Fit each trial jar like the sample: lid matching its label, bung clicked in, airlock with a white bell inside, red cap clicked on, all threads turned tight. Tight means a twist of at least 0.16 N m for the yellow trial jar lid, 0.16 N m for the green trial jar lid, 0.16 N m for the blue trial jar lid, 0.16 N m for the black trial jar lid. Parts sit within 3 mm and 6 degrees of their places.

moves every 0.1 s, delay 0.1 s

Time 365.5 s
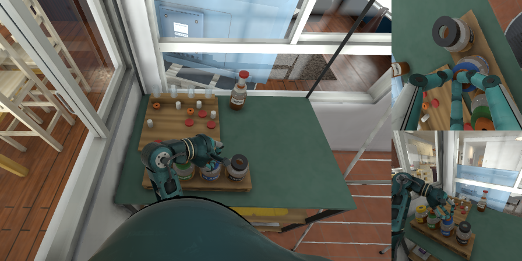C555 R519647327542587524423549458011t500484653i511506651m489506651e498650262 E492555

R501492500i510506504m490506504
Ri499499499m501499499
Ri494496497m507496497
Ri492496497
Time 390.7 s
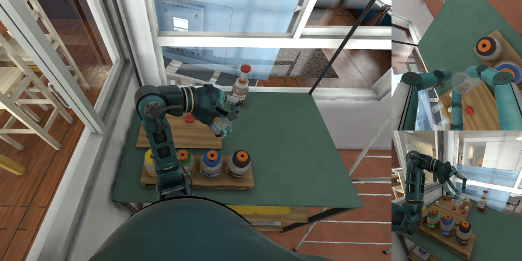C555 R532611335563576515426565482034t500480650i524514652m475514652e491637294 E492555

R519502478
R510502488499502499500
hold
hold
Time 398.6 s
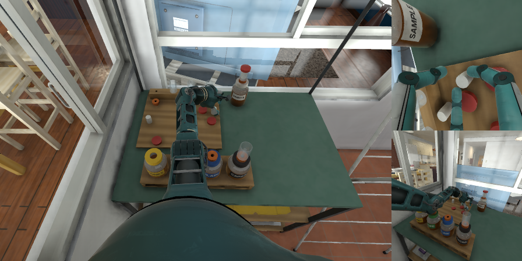C555 R528671407536588532434548443038t500473652i524514652m476514652e499620314 E492555

R500501500t500507501i494496501m506497501
R499501500t500510500i491495500m509495500
Rt500503499i496498499m504498499
Rt500502500i499499500m501500500
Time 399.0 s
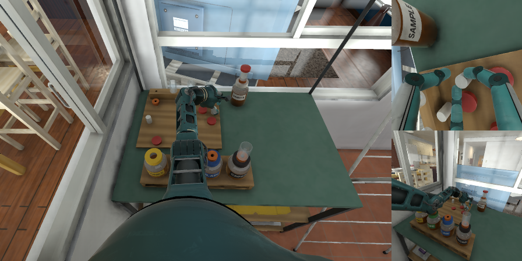C555 R527672407536588532434548443025t500481652i519511653m481511653e499620314 E492555

Rt500501500i497498499m503499499
Rt500506498i492496497m507496497
Rt500506497i491495496m509495496
R500499500t500505498
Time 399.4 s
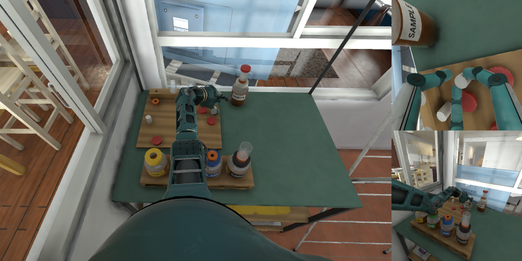C555 R527672407536588532434548443021t500485651i518510652m481511652e499620314 E492555

R500495500
R500490499t500501500
R501481493500502499500
R502472485500503499500
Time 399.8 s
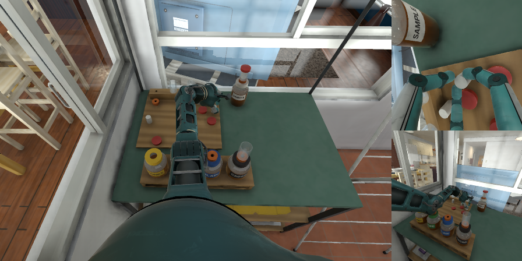C555 R528667406537587531433549444020t500487650i518510652m482511652e499622312 E492555

R502466476500506500500
R503464470500509500500
R503464466500510500500m508496497
R503465464499510500500
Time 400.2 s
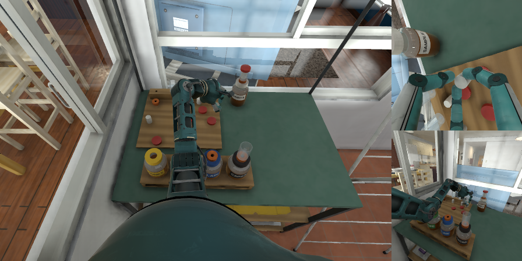C555 R529651394540587528427549452020t500487650i518510652m482511652e498628306 E492555

R504466463499510500500
R505467462499510499500
R504469461499510499500
R504470461499511500500
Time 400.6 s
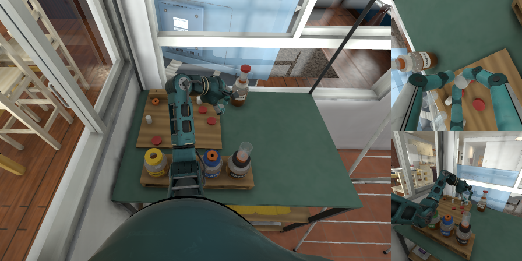C555 R531637377544587522421549462020t500487650i518510652m482511652e497631302 E492555

R505471460499511500500
R505472459499510500500
R505473458499510500500
R505474457499511499500
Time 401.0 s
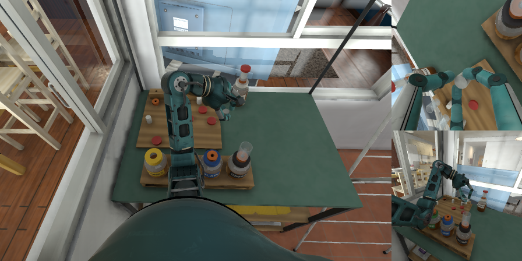C555 R533625358546587515416548474020t500487650i518510652m482511652e497632302 E492555

R505475457499511499500
R505477456499511500500
R506480455499511500500
R507483455499510500500
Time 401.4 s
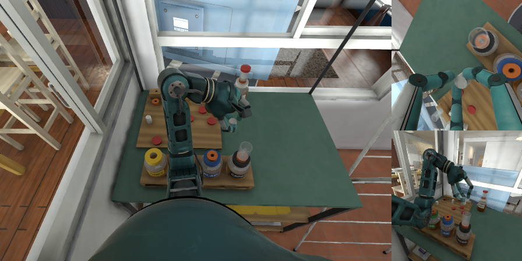C555 R535615338548587508413549488020t500487650i518510652m482511652e496631302 E492555

R506490464499507500500
R505497476
R503500488
hold
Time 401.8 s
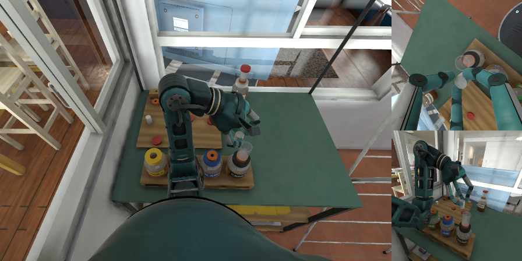C555 R537612327548588505413548492020t500487650i518510652m482511652e497632301 E492555

hold
hold
hold
hold
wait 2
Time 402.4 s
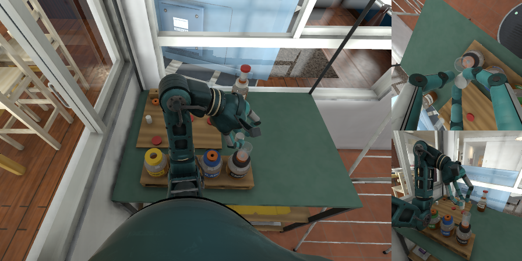C555 R537612327548587504413549493020t500487650i518510652m482511652e497632301 E492555

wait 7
R511501498
R521503497
R520505497500500501500
R513506499
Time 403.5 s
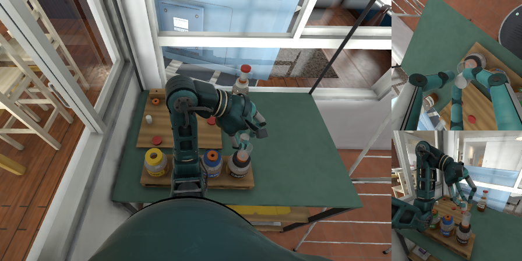C555 R543613326548588504413548493020t500487650i518510652m482511652e502633300 E492555

R505507500
R500508500
R499510500
R500512500
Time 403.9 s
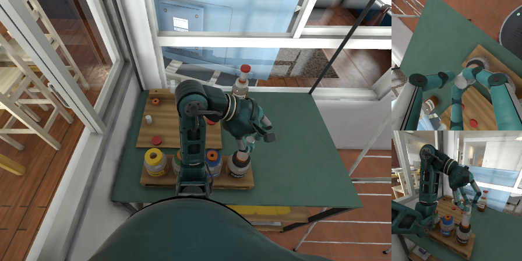C555 R545617326548588504412548493020t500487650i518510652m482511652e503636297 E492555

R501513500
R500511500
R500506500
hold
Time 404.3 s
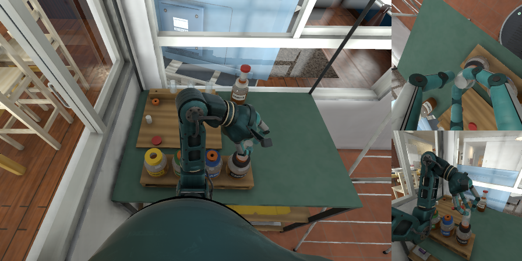C555 R545622326548588504412548493020t500487650i518510652m482511652e502638293 E492555

hold
R500500499
hold
Rt500499500
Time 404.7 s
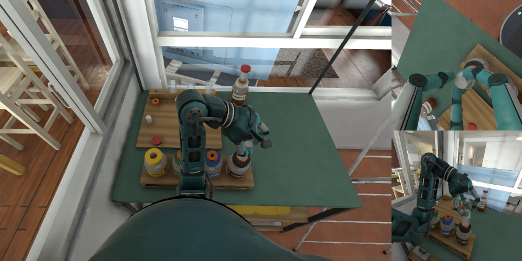C555 R545622326548588504412548493020t500487650i518510652m482511652e503638293 E492555

Rt500496501i496498498m504498498
R500499501t500490502i502501499m498501499
Rt500486502i506504500m494503500
Ri507504500m494503500
Rm495503501
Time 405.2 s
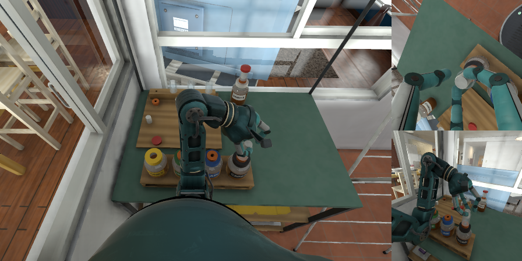C555 R545622326548588504412548493032t500476652i521512652m478512652e503638293 E492555

Rm498501500
Ri501500500
hold
R500499500t500496500i502501500m497502500
R500493500t500491500i507504500m492505500
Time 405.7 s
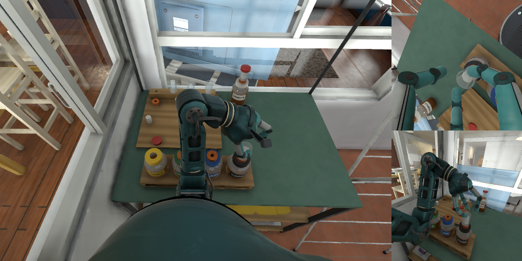C555 R545621326548588504413548493041t500471652i525515652m475514652e503638293 E492555

R498487502t500490500i508505500m492505500
R492487513500499500500
R486492526499498500500
R481501537499497500500
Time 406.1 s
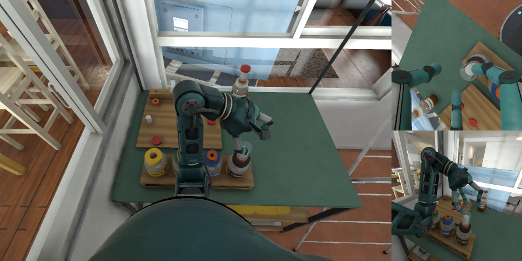C555 R542617332548588504413548491059t500462652i533519652m467519652e500634299 E492555

R479511542500496500500
R479517542501495500500
R479521541501495500500
R480524541501495500500
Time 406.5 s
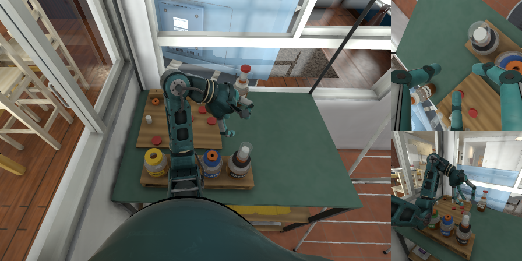C555 R533623350548588506414548485060t500461652i533519652m467519652e496632302 E492555

R481527540501494500500
R483529539501494500500
R484531538501495500500
R485533537501495500500
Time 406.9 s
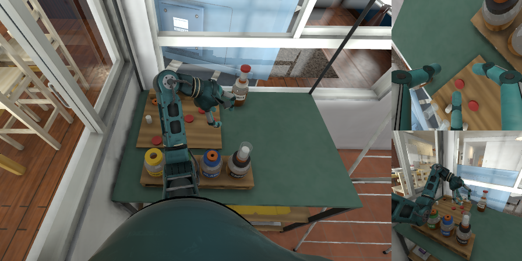C555 R525636367548587510415549479060t500461652i533519652m467519652e493630303 E492555

R487534536501495501500
R489537534501494501500
R492539533501494500500
R497542529501495500500
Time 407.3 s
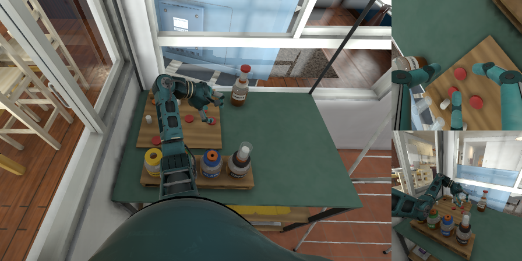C555 R520652383547587513417549472060t500461652i533519652m467519652e491626307 E492555

R501542525502495501500
R505535517
R507524510501498501500
R505512504
